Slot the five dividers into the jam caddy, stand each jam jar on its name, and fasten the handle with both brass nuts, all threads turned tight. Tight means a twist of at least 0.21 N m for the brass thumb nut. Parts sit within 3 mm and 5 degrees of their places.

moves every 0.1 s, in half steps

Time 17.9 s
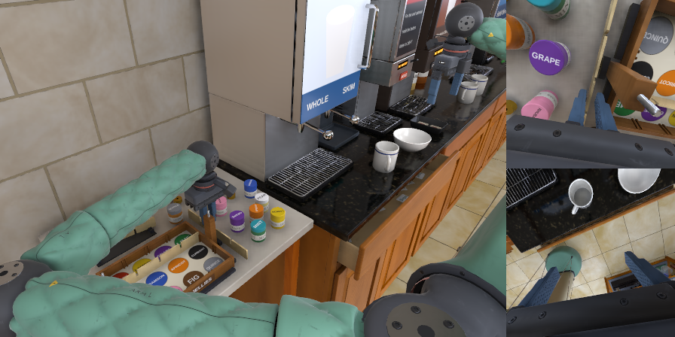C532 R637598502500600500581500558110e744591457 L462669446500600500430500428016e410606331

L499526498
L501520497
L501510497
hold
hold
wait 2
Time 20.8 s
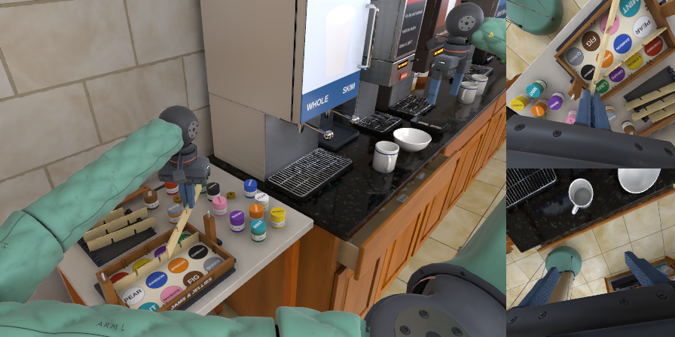C532 R637598502500600500581500558110e744591456 L454635421500600500402499521002e406593305

L477510427499560498500
L480520434500552500500
L486544449500550500500
L489570465500548500500e502524468
L495590480498534501500
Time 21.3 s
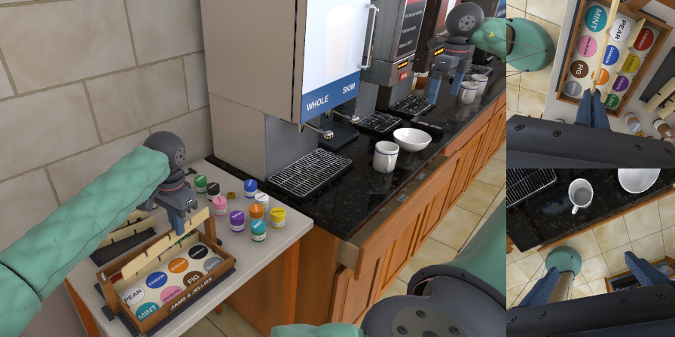C532 R637598502500600500581500558110e744591456 L450644406501600500423500564002e406598288

L498592492500518500500
L500572496
L501544497
L501518497
hold
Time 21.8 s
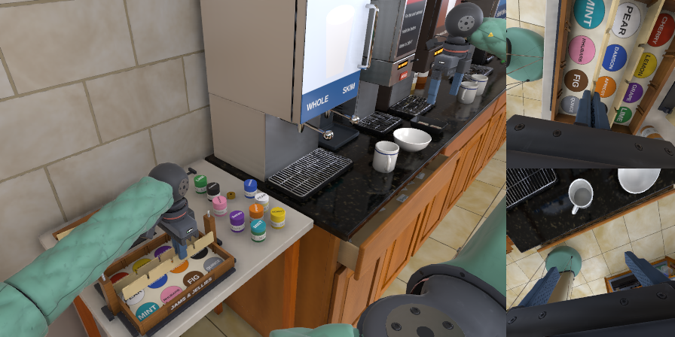C532 R637598502500600500581500558110e744591457 L450660406501600500428500570002e407603287

L498498496
hold
hold
hold
hold
L501508497504500498500
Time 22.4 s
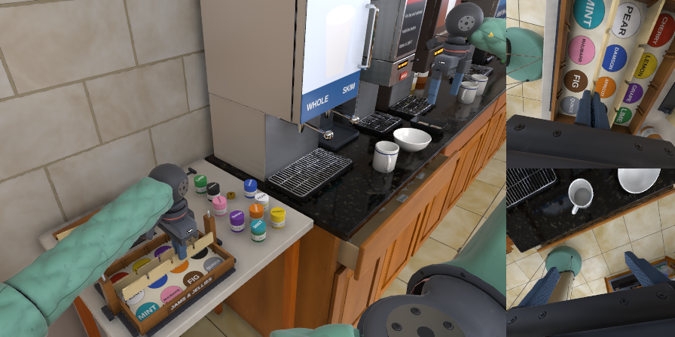C532 R637598502500600500581500558110e744591457 L450660406501600500428500570002e407603287

L501518497505500497500
L498518496
L498512496
L498514496
L501520497498500501500
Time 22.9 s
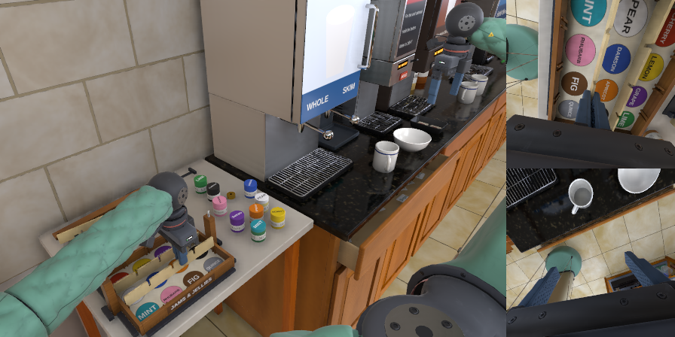C532 R637598502500600500581500558110e744591457 L449665406502600502428500570002e407605285

L501524497497500504500
L502524499497500504500e498506519
L499520498e499502516
L499512498498500501500
L499506498
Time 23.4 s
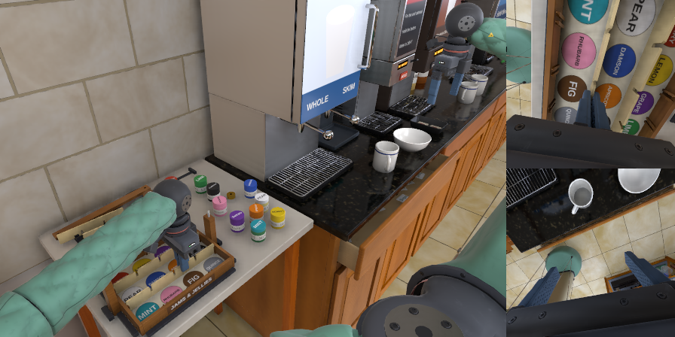C532 R637598502500600500581500558110e744591457 L450670406500600500428500570002e407606287

hold
hold
L500502496500500500527
hold
hold
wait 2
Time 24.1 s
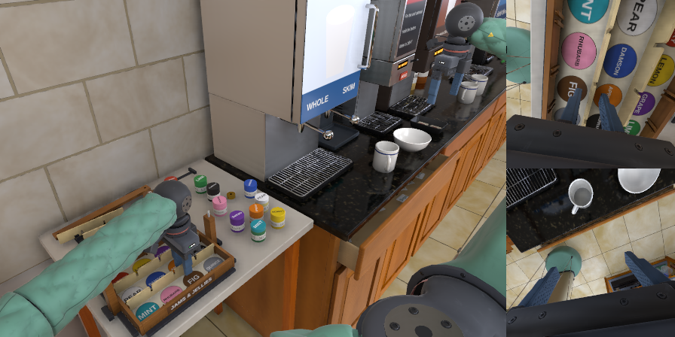C532 R637598502500600500581500558110e744591457 L450671406500600500428500570029e407607287

hold
L499494498
L499486498
L497474499
L484462508
L463454521500502500500
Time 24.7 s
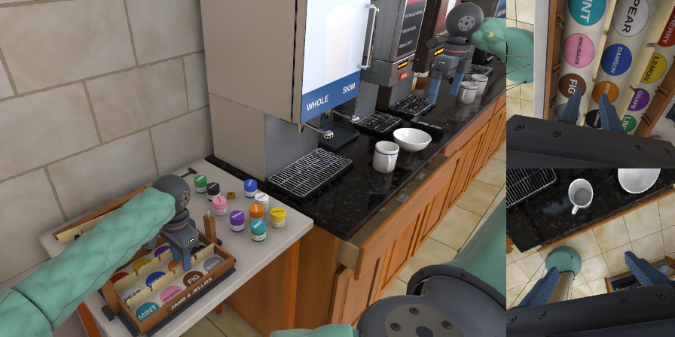C532 R637598502500600500581500558110e744591457 L448666407500600500429500570029e407605287

L430460539500506500500
L402472558500512500500e496490542
L384482567500514500500e497494553
L378486570503516501500e498494559
L377486571503518501500
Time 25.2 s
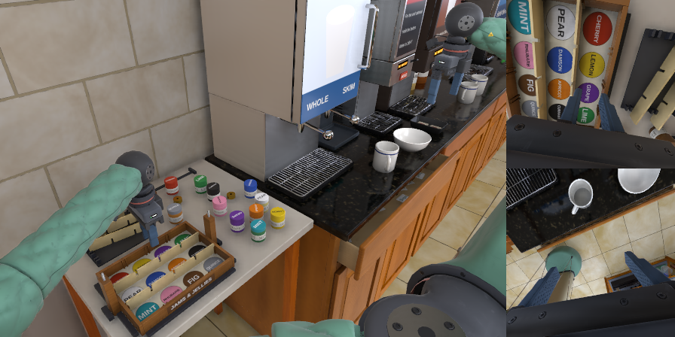C532 R637598502500600500581500558110e744590457 L424660422500600500436501577029e406602296

L380488569501518502500
L393488563501514502500
L411490554501510502500
L436494537501506502500e504498552
L461496520e503494537
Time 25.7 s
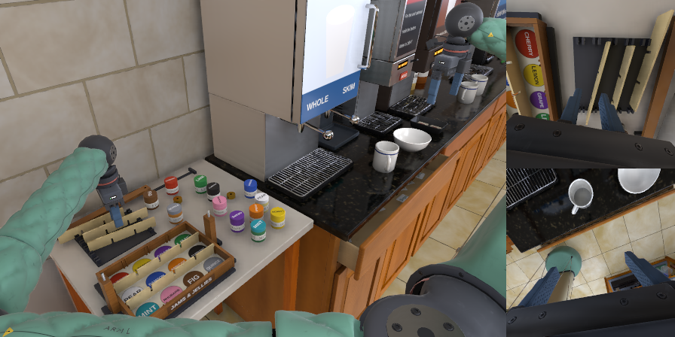C532 R637598502500600500581500558110e744591456 L399658437500600500445501583029e406602310

L481496507e503502523
Le502508517
hold
hold
L499498498
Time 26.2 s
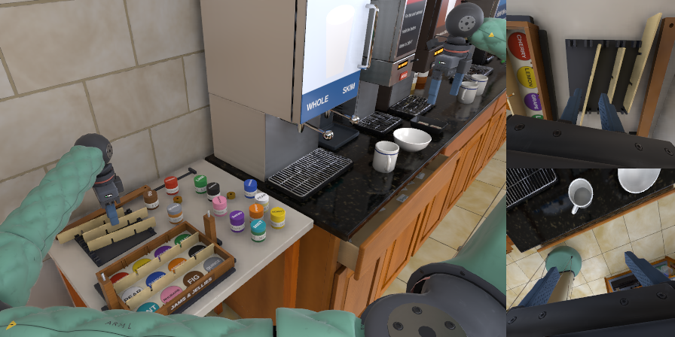C532 R637598502500600500581500558110e744591456 L397657438500600500445500583029e406602311

hold
hold
hold
L498498496
L497498495
hold
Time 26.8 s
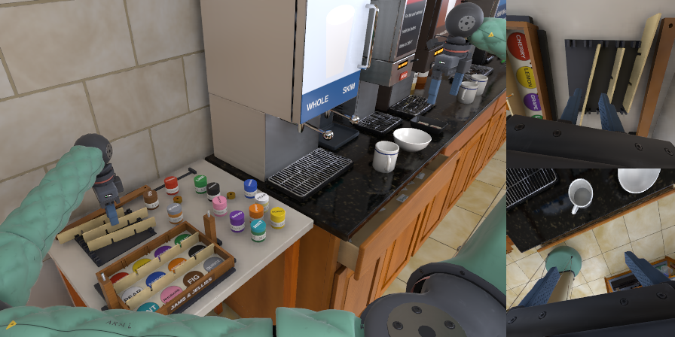C532 R637598502500600500581500558110e744591456 L397658438500600500445500583029e406602311

hold
hold
L504508500502500499486
L511520504
L516536505
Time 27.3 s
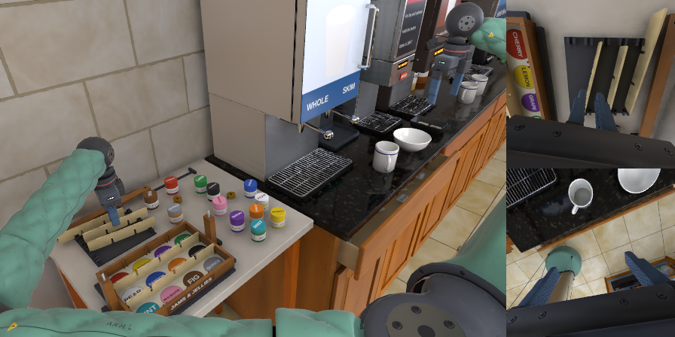C532 R637598502500600500581500558110e744591456 L398661439500600501445500583015e407603311

L517546507500498500500
L513544503
L507536501e503514519
L502522499e502506517
L501516497
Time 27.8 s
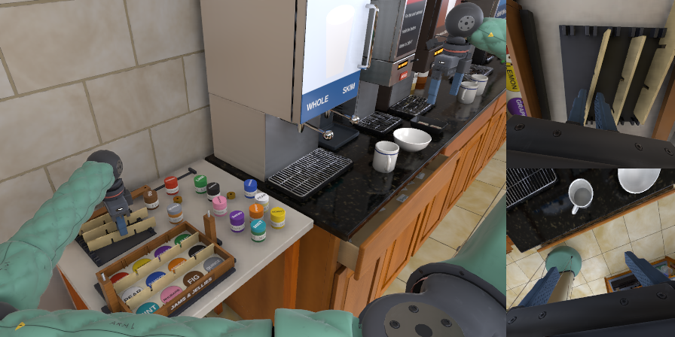C532 R637598502500600500581500558110e744591456 L400670440500600500444500583015e407606313

L501508497
hold
L499498498
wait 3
L500498496500500500484
hold
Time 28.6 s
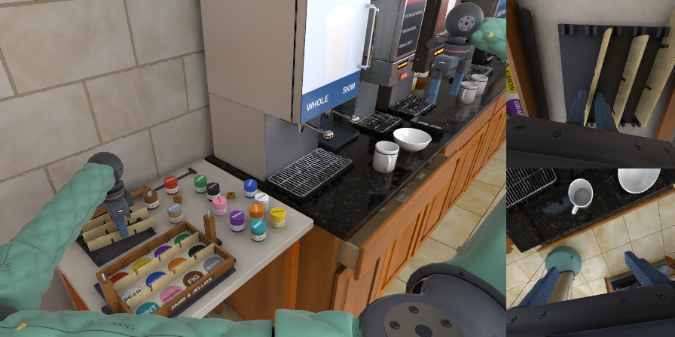C532 R637598502500600500581500558110e744591456 L400671440500600500444500583012e407607313

hold
L499498498
hold
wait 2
L501484497
L503470496
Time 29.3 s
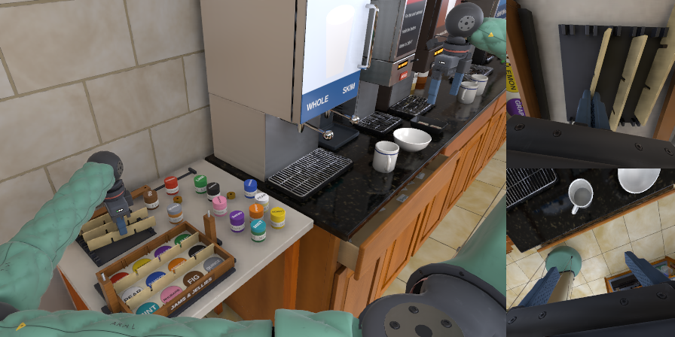C532 R637598502500600500581500558110e744591456 L400670440500600500444500583002e407607313

L513452491500504500500
L529442483500512500500
L555450472500530500500
L572466464500548500500e498490483
L578482463500560500500e498490483
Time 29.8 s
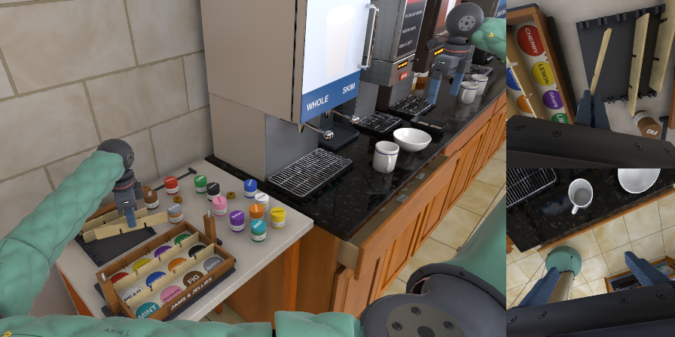C532 R637598502500600500581500558110e744591456 L413659435499600500467499594002e406603308

L572490466499564498500
L567496469499564498500
L565498469499566498500
L564498468500564500500
L564496468500564500500e500498496
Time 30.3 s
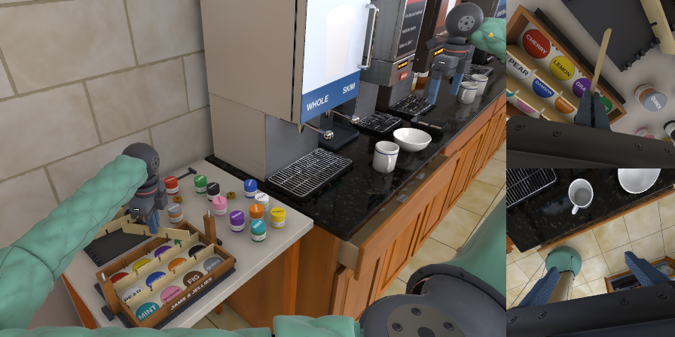C532 R637598502500600500581500558110e744591456 L430659427499600500524500597002e406603303

L568496466500564500500
L571496467499562498500
L571502467499556498500
L565504470499546498500
L548506476500530500500
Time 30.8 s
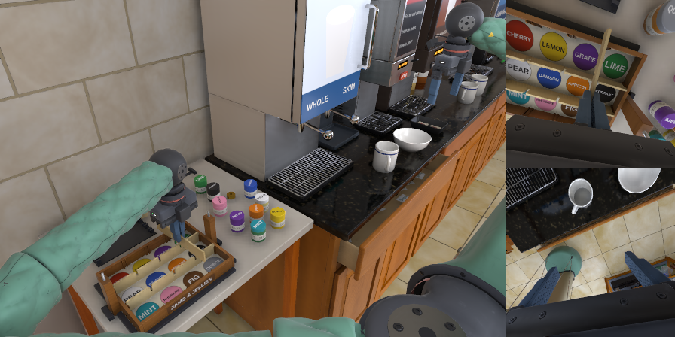C532 R637598502500600500581500558110e744591456 L447659419500600500567500574002e406603300

L532506484500514500500
L515504490
L504500496501502497500
hold
L498498496500500500500
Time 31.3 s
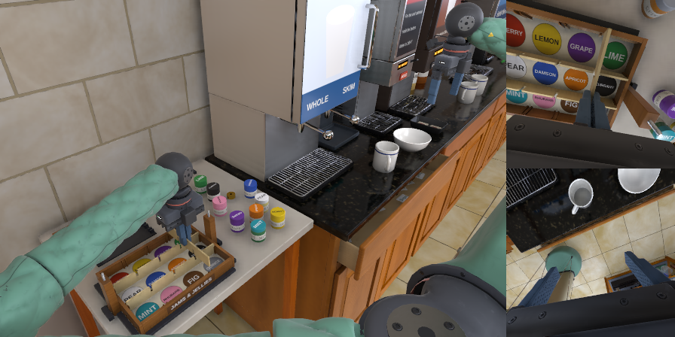C532 R637598502500600500581500558110e744591457 L450660418501600500570499571002e406603299

hold
hold
L501508497496500497500
L501518497495500494500e501502520
L499518498e501506515
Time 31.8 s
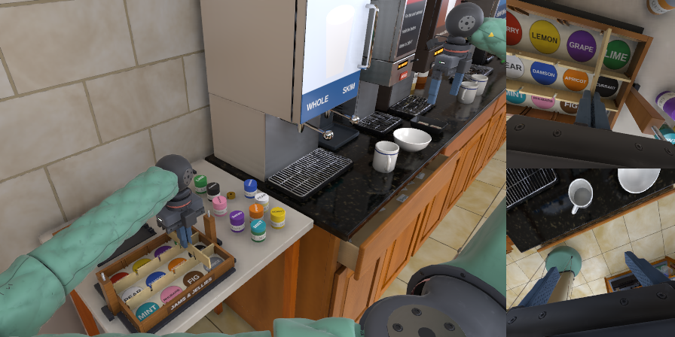C532 R637598502500600500581500558110e744591457 L450663418503600497570500571002e406604300

L496512500e500504509
L497514499e501510511
L501520497502500504500e501514511
L503526496504500504500e501514506
L503528496504500504500
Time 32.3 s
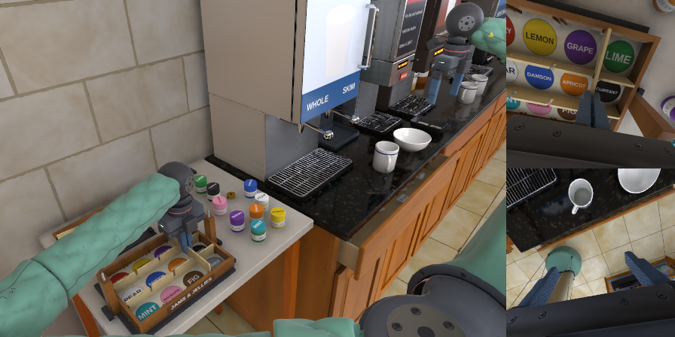C532 R637598502500600500581500558110e744591457 L450668418501600499570500571002e406605300

L501522497504500503500
L498516496
hold
hold
L501500497
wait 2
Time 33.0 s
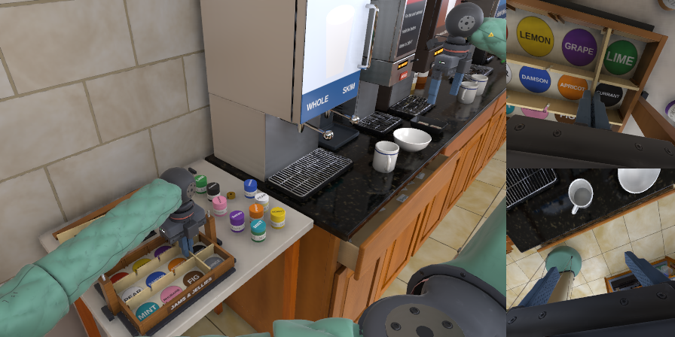C532 R637598502500600500581500558110e744591457 L450670418500600500570500571002e406606300

L499500498500500500527
hold
hold
L500498496
L500496496
L501488497
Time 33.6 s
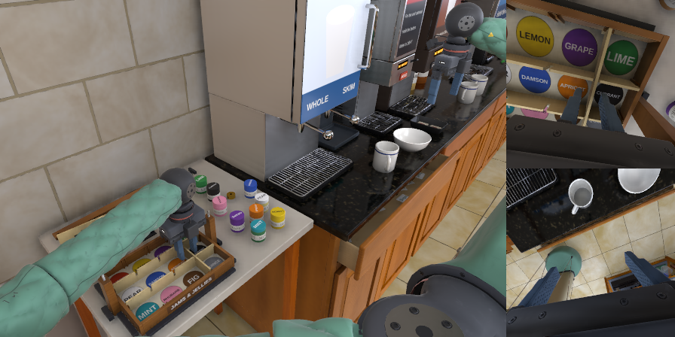C532 R637598502500600500581500558110e744591457 L450671418500600500570500571029e406607300

L499476498
L485462505502496499500
L464454513502490499500
L436460528500470500500
L412472539500452500500e500488527
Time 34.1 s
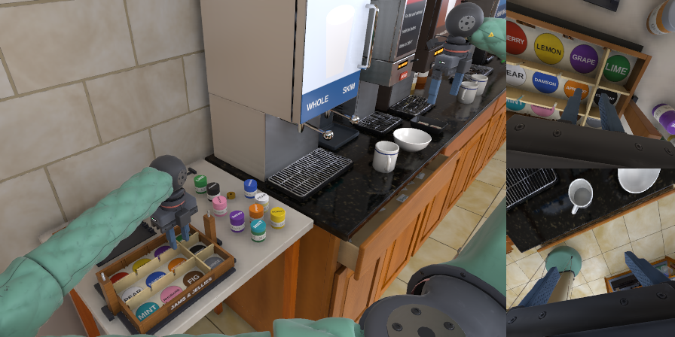C532 R637598502500600500581500558110e744591457 L443662421500600500563500578029e406604300

L403482544500438500500
L407488542500434500500
L414492539501432502500
L420492536501432502500
L422490537501432502500e503500541
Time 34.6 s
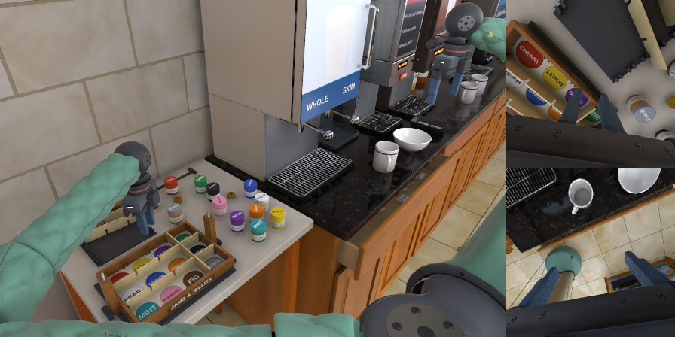C532 R637598502500600500581500558110e744591456 L420660433500600500510500599029e406603306

L418492537500430500500e503494546
L412492539501430502500
L411492540501432502500
L413488541501440502500
L420492536500452500500
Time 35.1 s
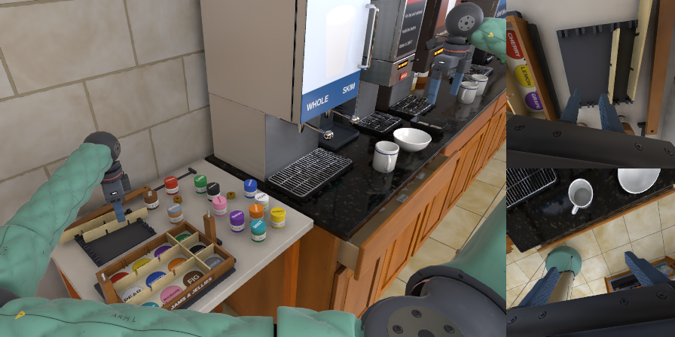C532 R637598502500600500581500558110e744591457 L398658444500600500452500588029e407602317

L439494526500468500500
L463494516501482502500
L480496505501492502500
hold
hold
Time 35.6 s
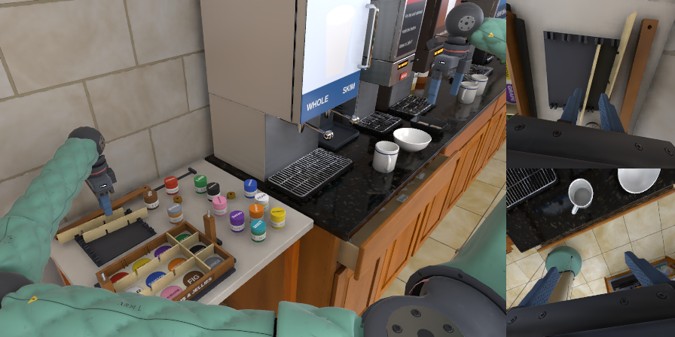C532 R637598502500600500581500558110e744592456 L389657448500600500438500578029e408602322

L501498497
hold
hold
L504508500502500499486
L511520504e504508521
L516538505500498500500e505514520
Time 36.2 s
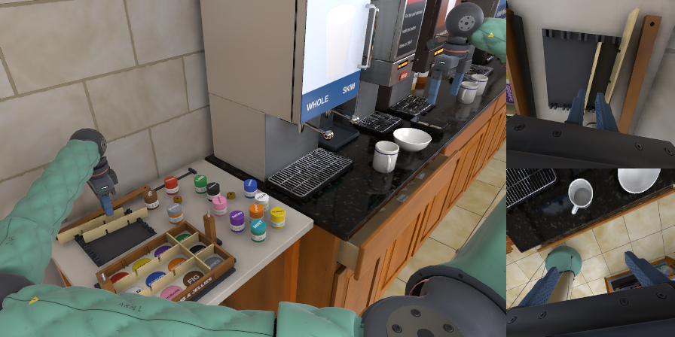C532 R637598502500600500581500558110e744591456 L390660449500600500438500579015e408603323

L517546507e506520521
L511546504e505526524
L504532503e504516518
L501526497e504514516
L500516496
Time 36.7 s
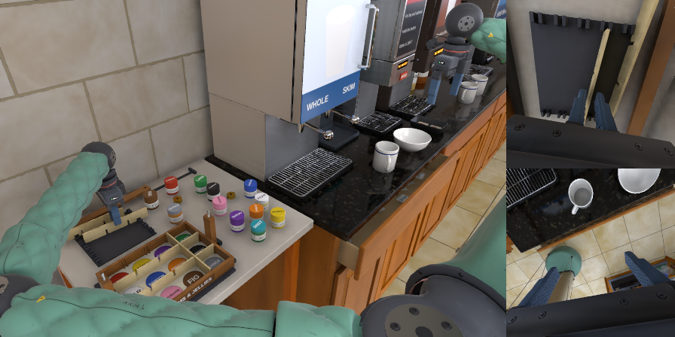C532 R637598502500600500581500558110e744591456 L392670450500600500437500578015e408606324

L500508496
hold
hold
L499498498
hold
hold
L499498498
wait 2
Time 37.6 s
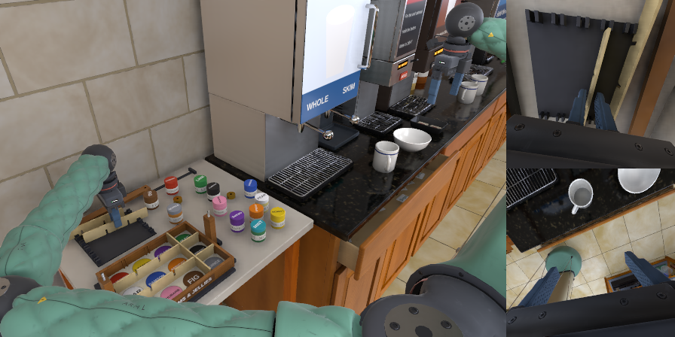C532 R637598502500600500581500558110e744591456 L392671450500600500437500578015e408607324

hold
L501498497500500500484
hold
hold
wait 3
L498482496
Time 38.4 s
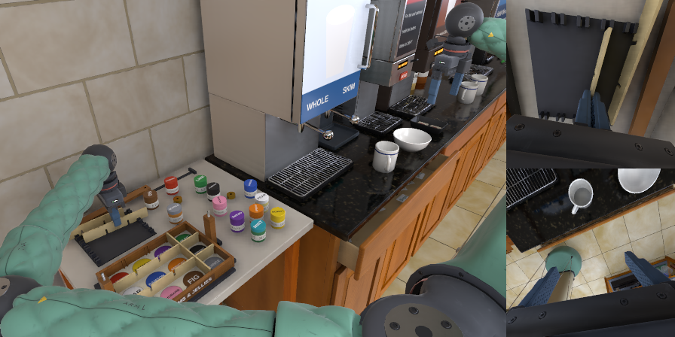C532 R637598502500600500581500558110e744591456 L392672450500600500437500578002e408607325

L502466495
L514448484502506499500
L530442467500514500500
L552450447500532500500
L570466434500552500500e493488445
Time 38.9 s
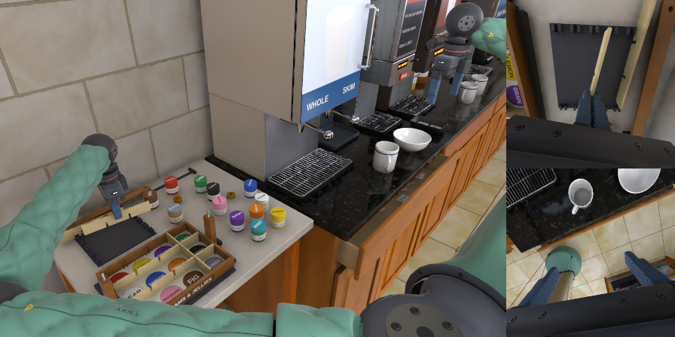C532 R637598502500600500581500558110e744591456 L398660445500600500447500585002e407603317

L570486429500564500500e494492443
L567494433500570500500
L563500437499568498500
L563498439499570498500
L560498441499568498500
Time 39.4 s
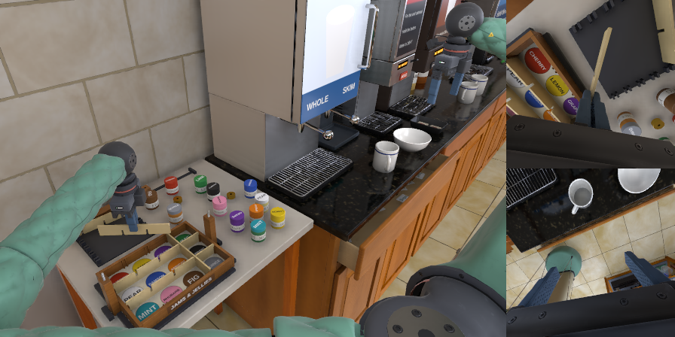C532 R637598502500600500581500558110e744591457 L415659429500600501503499600002e406602302

L562498440499568498500e500498460
L564496436500568500500e502498463
L567496433500568500500e502494459
L565502434500560500500
L560502441499548498500
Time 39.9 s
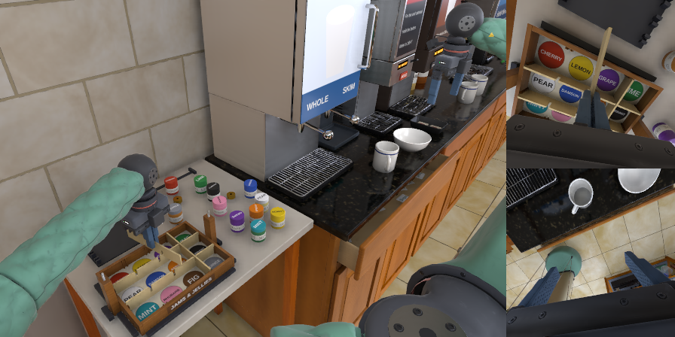C532 R637598502500600500581500558110e744591456 L432659413499600501558500581002e406601288

L546506454499532498500
L526508471499514498500
L512506485
L504502494500502500500
hold
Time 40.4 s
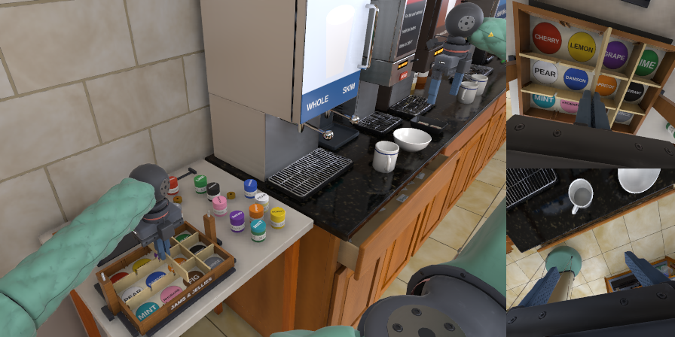C532 R637598502500600500581500558110e744591457 L439660406500600500570500571002e407602284

hold
hold
L501508497496498497500
L501516497493498495500
L499518498
L497514499
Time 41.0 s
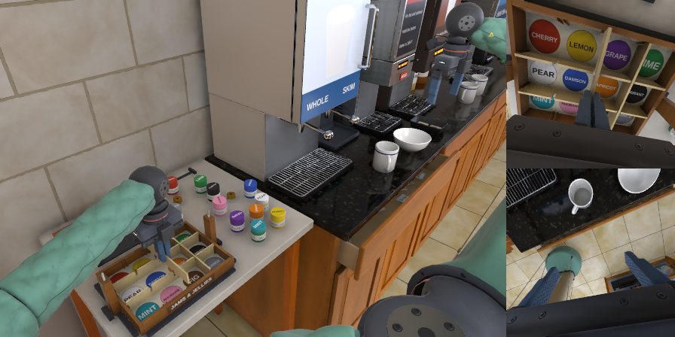C532 R637598502500600500581500558110e744591457 L439663406502600497570501572002e407603285

L499516498
L500522496503500501500
L500526496504500503500
L500526496506500504500
L501522497
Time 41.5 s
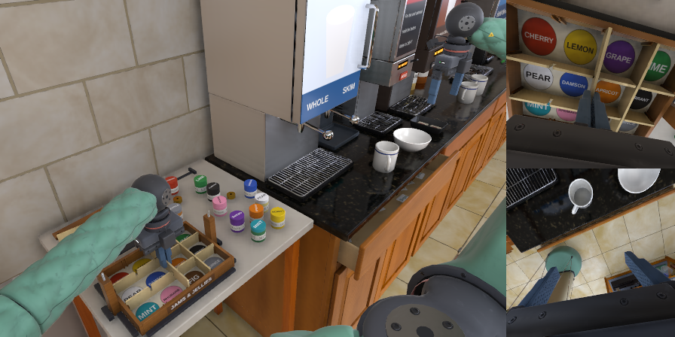C532 R637598502500600500581500558110e744591457 L439668406501600499570500572002e407605285

L501518497
L501510497
hold
hold
L501500497500500500527
hold
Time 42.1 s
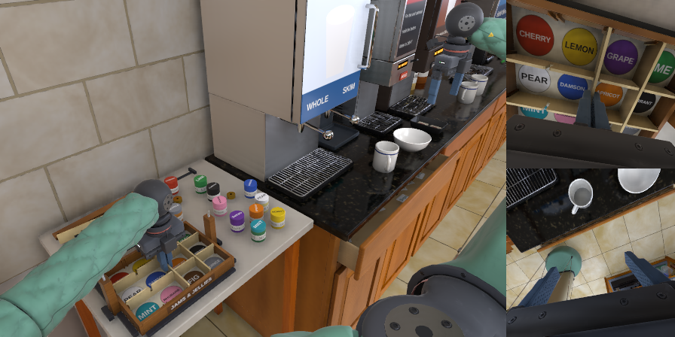C532 R637598502500600500581500558110e744591457 L439671406500600500570500572002e407606284

hold
hold
hold
hold
L499490498
L499480498
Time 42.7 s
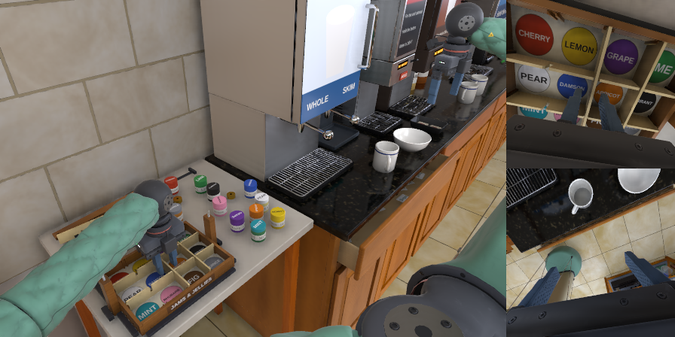C532 R637598502500600500581500558110e744591457 L439670406500600500570500572029e407606284

L488468504500498500500e498486514
L471458514500494500500
L444456530500480500500
L413466550500458500500
L396480561500440500500
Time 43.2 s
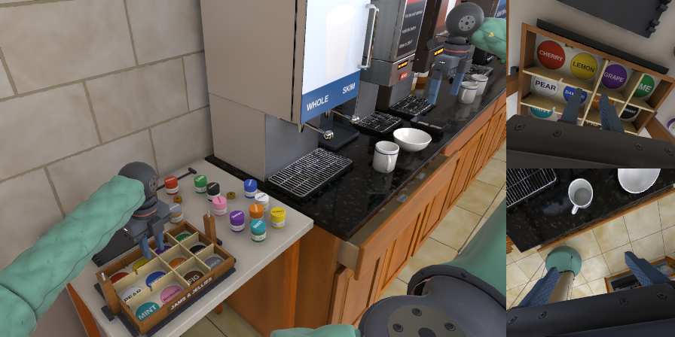C532 R637598502500600500581500558110e744591457 L428661413500600500558500582029e406603288

L395490562500432500500e497498560
L397492558501430502500e497494562
L403490556501428502500
L407490551501428502500
L408490553501428502500
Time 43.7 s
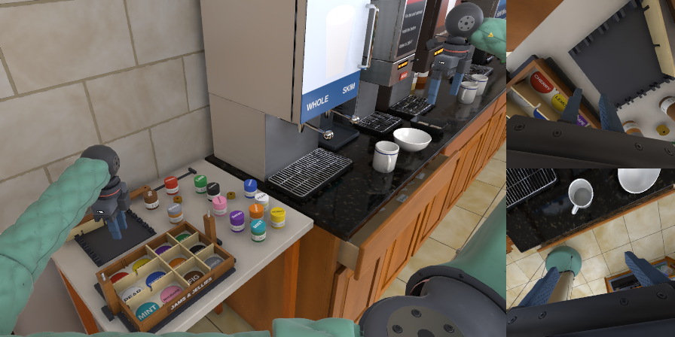C532 R637598502500600500581500558110e744591457 L402659429501600500500500600029e406602302

L406494554501430502500
L400492559501428502500e506500589
L399494557501434502500e509494589
L406492554501446502500
L425494542501460502500
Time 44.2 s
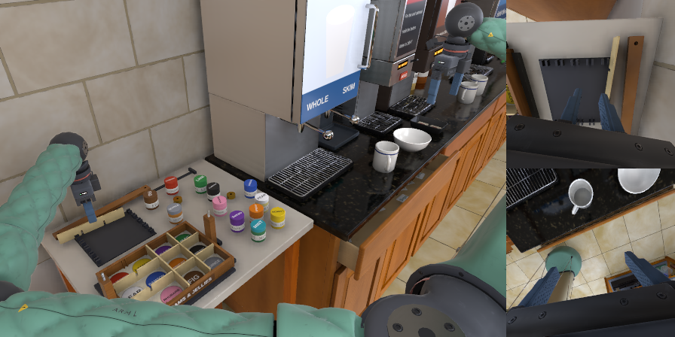C532 R637598502500600500581500558110e744591456 L378658443501600500445501584029e407602320

L450492530501476502500
L471494514501490502500
hold
hold
hold
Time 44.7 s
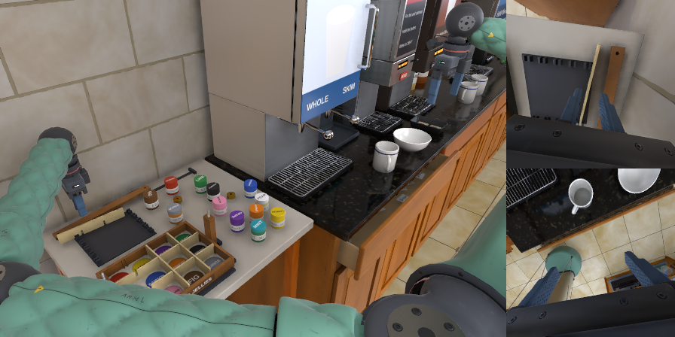C532 R637598502500600500581500558110e744591456 L371657448500600500436500577029e409602326

hold
hold
L504510500500498500486
L510522502
L514538506
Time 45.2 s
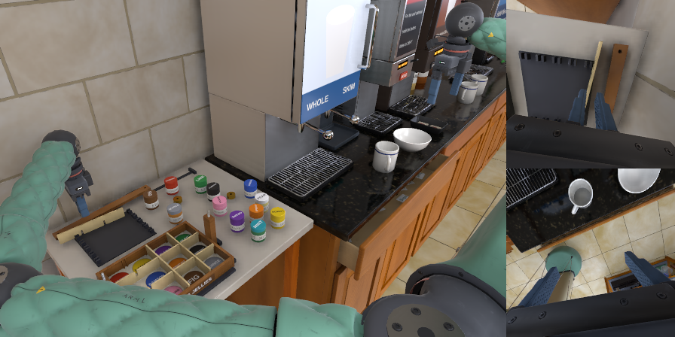C532 R637598502500600500581500558110e744591456 L372661449500600500436500576015e409603327

L515546508
L513544504
L506532499e505514515
L501524497
L500518496
